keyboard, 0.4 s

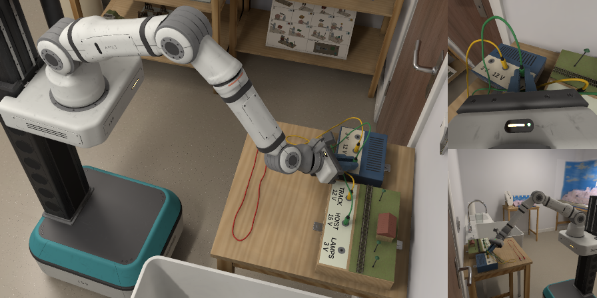R 329 1114 833, 85 45 27, 30 0 -95, 10. Base. Camera 1175, 0 79 62, 100 0 0

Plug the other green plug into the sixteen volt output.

> z13
